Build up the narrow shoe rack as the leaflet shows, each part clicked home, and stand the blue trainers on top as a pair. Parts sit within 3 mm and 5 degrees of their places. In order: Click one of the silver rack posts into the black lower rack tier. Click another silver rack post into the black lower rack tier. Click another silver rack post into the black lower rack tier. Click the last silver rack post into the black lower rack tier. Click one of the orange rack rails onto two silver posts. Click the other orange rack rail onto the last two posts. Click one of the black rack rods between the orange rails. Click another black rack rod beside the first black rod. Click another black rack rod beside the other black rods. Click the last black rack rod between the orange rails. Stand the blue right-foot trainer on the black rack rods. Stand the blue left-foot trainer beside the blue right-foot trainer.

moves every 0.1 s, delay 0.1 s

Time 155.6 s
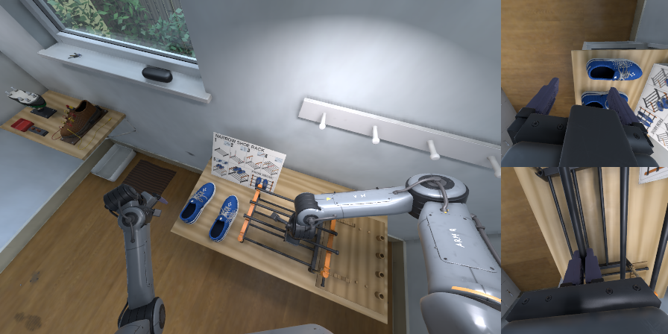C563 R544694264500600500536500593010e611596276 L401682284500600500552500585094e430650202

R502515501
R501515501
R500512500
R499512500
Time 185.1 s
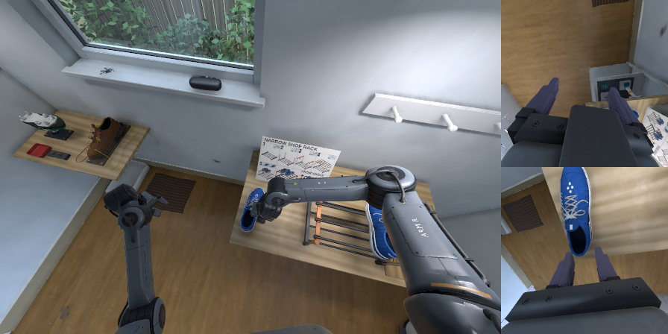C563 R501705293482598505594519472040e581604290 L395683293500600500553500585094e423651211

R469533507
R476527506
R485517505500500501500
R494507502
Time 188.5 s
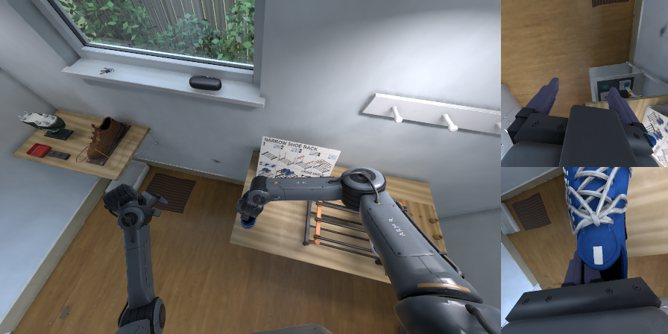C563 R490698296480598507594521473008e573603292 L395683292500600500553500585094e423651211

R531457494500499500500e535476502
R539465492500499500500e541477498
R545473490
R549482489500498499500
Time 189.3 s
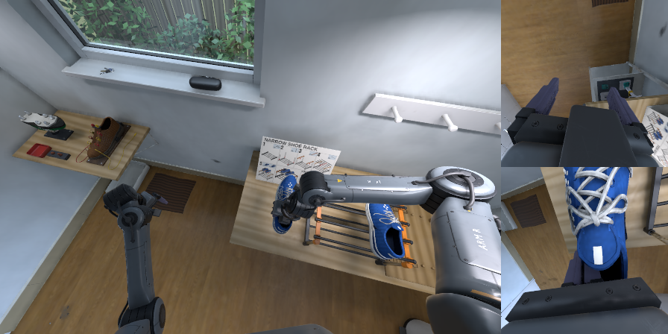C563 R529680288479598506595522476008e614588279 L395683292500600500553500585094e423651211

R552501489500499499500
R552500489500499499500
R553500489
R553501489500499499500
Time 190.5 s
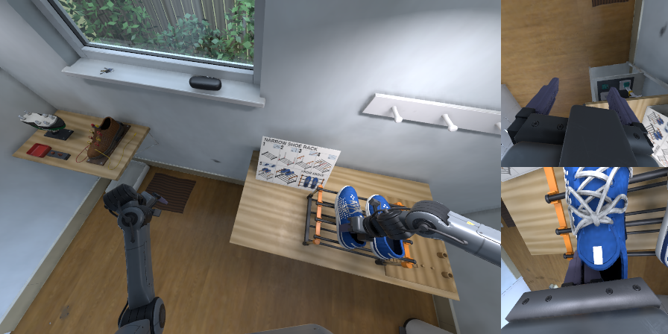C563 R595681273480598505596521479008e646569224 L395683292500600500553500585094e423651211

R505499500
R500499501500499500500
hold
hold
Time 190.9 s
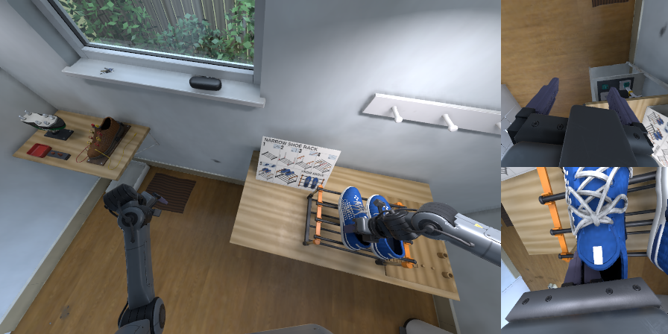C563 R595681274479598505596521480008e646568223 L395683293500600500553500585094e423651211

R501505500501502501500
R501511501501503503500
R501512500501502503500
R501509500
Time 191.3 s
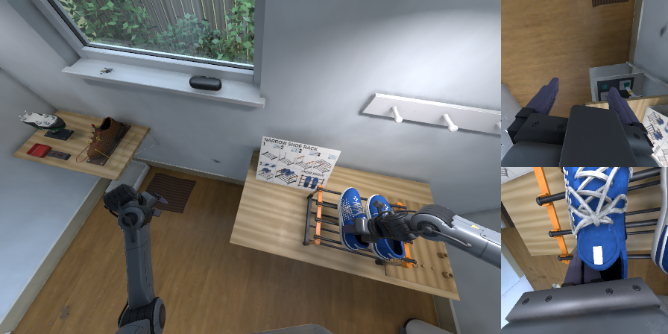C563 R595685274476597506594525478008e646569224 L395683292500600500553500585094e423651211

R501507500
R500504501
R500501500
R500500500
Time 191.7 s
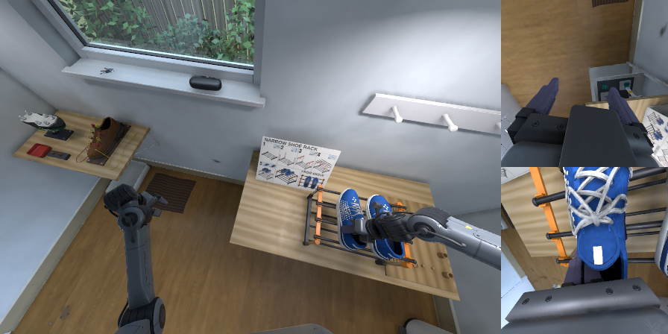C563 R596688274476597506594525478008e645570225 L395683292500600500553500585094e423651211

hold
hold
R500500500499500500532
hold
hold
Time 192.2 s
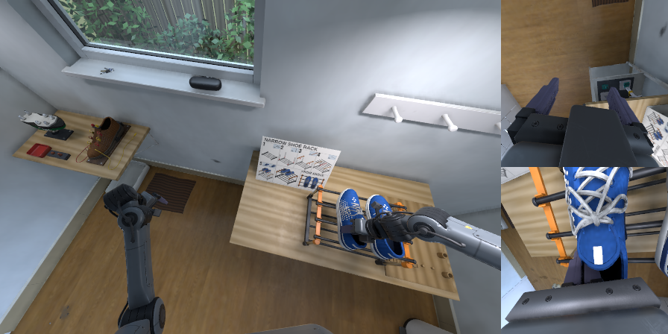C563 R596687274476597506594525477008e645570225 L395683293500600500553500585094e423651211

hold
hold
hold
R502493499
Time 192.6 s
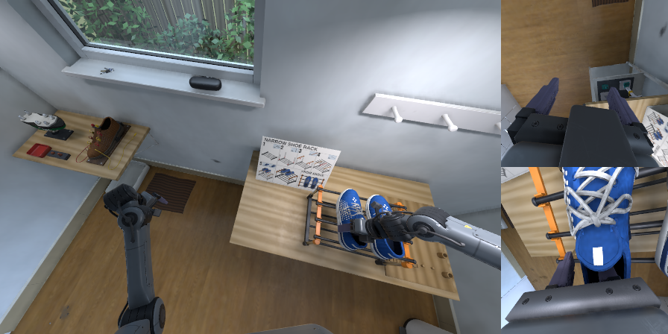C563 R595688274476597506594525477040e645570225 L395683293500600500553500585094e423651211

R505480499e502494482 Le500500499
R508468498
R510461498
R511459497
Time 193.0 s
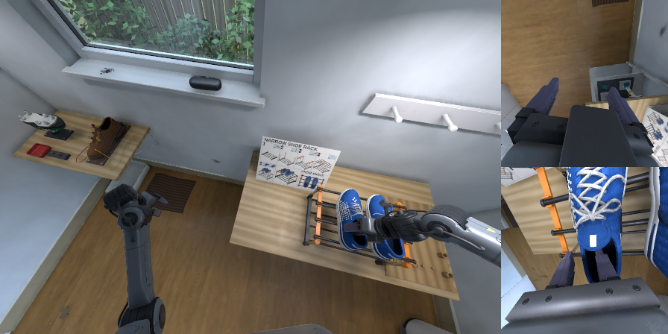C563 R599675273476597506594525477040e646566215 L395683293500600500553500585094e423651211

R511458497
R510461498
R508466498
R505476499
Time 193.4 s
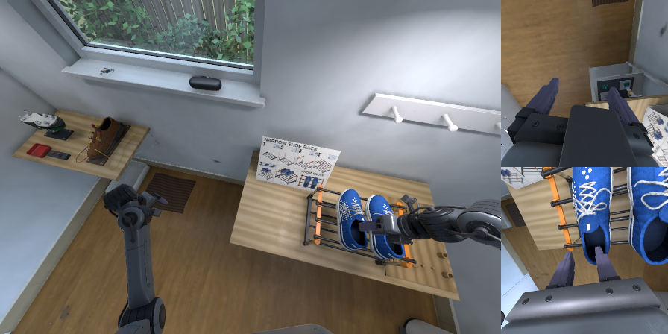C563 R603656272476597506594525477040e645562205 L395683293500600500553500585094e423651211

R502490499
R501498500500500500500
hold
hold
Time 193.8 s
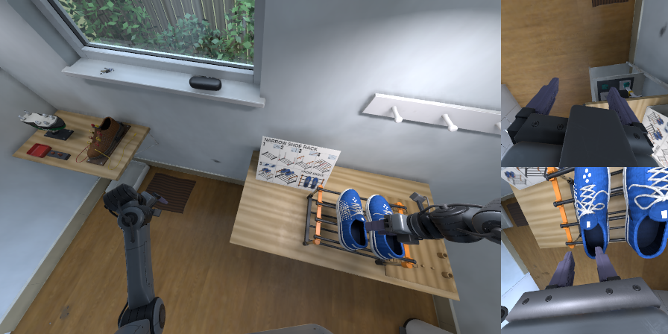C563 R604655272476597506594525477040e645561203 L395683293500600500553500585094e423651211

hold
hold
hold
hold
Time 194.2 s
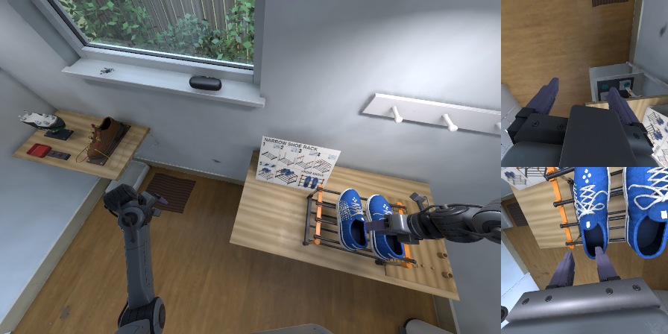C563 R604655272476597506594525477040e645561203 L395683293500600500553500585094e423651211

hold
hold
hold
hold
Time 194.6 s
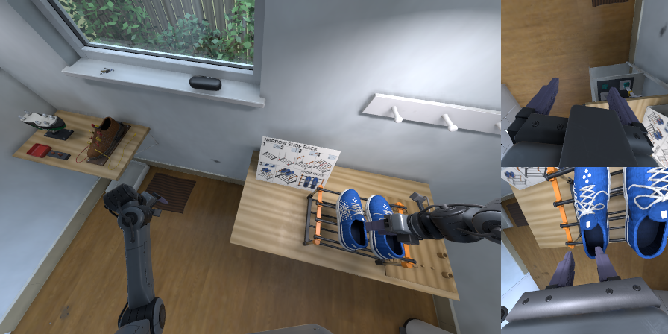C563 R604655272476597506594525477040e645561203 L395683293500600500553500585094e423651211

done
